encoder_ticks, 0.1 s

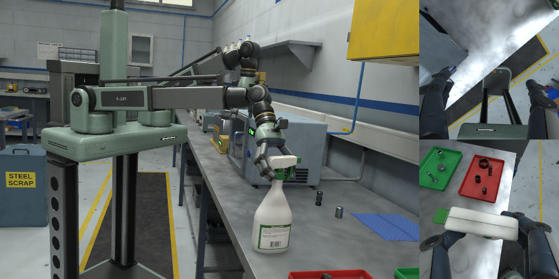R joints -10 96 243 -27 -69 132, 825 -146 219, 51 -35 -79, -49 -87 7, 48, tips 0 -40 145, 12 27 144, -12 24 144. L joints -2 115 114 0 -115 92, 536 152 325, 0 0 -100, 0 -100 0, 126, tips 0 75 145, 12 -74 147, -12 -74 147. Torso joints 715. Camera 1132 -914 457, -56 80 -19, 81 58 7
1939,3136,243,1735,1266,3546,48,0,-40,145,12,27,144,-12,24,144,2024,3352,114,2048,744,3096,126,0,75,145,12,-74,147,-12,-74,147,715

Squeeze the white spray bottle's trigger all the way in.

1938,3139,243,1737,1265,3546,33,0,-9,136,12,8,140,-12,5,139,2024,3352,113,2048,744,3096,126,0,75,145,12,-74,147,-12,-74,147,715
